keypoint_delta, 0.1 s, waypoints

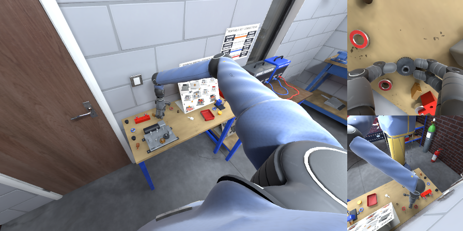R -105 809 787, 0 100 0, -29 0 -96, 38, tips 0 -31 160, 15 29 161, -15 30 160. Base. Camera 815, 0 72 69, 100 0 0

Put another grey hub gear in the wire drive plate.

R500500501496500484505500514t500516491i500487493m500485494 B500500500
